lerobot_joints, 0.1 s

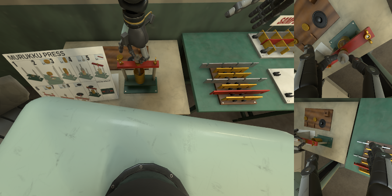R joints 151 52 -126 103 -71 45 -149, 515 -254 1145, 15 38 -91, 42 -86 -29, 126, tips 0 -75 145, 23 74 147, 0 74 147, -23 74 147. L joints 147 20 -124 125 -55 35 -115, 414 97 1013, 4 5 -100, -56 -83 -7, 24, tips 0 22 145, 23 -83 143, 0 -20 146, -23 -79 145. Torso joints 645. Base. Head 9 69. Camera 108 7 1346, 35 5 -93, 15 -99 0
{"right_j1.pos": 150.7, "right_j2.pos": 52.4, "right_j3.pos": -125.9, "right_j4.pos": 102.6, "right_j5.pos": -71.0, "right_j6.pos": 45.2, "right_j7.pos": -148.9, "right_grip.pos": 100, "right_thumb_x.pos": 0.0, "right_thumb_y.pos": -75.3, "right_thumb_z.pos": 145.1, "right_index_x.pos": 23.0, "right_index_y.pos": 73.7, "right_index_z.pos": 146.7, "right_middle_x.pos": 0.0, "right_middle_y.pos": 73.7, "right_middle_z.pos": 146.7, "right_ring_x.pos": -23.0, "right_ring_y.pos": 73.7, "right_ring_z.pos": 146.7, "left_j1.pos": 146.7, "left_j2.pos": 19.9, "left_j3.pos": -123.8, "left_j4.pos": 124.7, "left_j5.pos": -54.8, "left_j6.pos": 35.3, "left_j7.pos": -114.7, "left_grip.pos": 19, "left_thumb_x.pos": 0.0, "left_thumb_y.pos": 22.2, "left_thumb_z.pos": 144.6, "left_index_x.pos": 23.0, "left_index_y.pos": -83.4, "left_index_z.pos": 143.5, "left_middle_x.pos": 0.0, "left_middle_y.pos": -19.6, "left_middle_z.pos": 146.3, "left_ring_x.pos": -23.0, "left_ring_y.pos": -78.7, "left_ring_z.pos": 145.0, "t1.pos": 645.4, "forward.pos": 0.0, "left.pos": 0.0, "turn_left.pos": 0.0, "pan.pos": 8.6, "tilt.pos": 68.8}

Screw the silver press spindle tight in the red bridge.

{"right_j1.pos": 150.7, "right_j2.pos": 52.4, "right_j3.pos": -125.9, "right_j4.pos": 102.6, "right_j5.pos": -71.0, "right_j6.pos": 45.2, "right_j7.pos": -149.0, "right_grip.pos": 100, "right_thumb_x.pos": 0.0, "right_thumb_y.pos": -75.3, "right_thumb_z.pos": 145.1, "right_index_x.pos": 23.0, "right_index_y.pos": 73.6, "right_index_z.pos": 146.8, "right_middle_x.pos": 0.0, "right_middle_y.pos": 73.6, "right_middle_z.pos": 146.8, "right_ring_x.pos": -23.0, "right_ring_y.pos": 73.6, "right_ring_z.pos": 146.8, "left_j1.pos": 148.2, "left_j2.pos": 20.8, "left_j3.pos": -125.2, "left_j4.pos": 126.4, "left_j5.pos": -52.1, "left_j6.pos": 33.5, "left_j7.pos": -142.9, "left_grip.pos": 7, "left_thumb_x.pos": 0.0, "left_thumb_y.pos": 16.2, "left_thumb_z.pos": 142.6, "left_index_x.pos": 23.0, "left_index_y.pos": -86.4, "left_index_z.pos": 141.5, "left_middle_x.pos": 0.0, "left_middle_y.pos": -9.6, "left_middle_z.pos": 143.3, "left_ring_x.pos": -23.0, "left_ring_y.pos": -78.1, "left_ring_z.pos": 145.2, "t1.pos": 645.4, "forward.pos": 0.2, "left.pos": -0.2, "turn_left.pos": 0.0, "pan.pos": 8.6, "tilt.pos": 68.8}
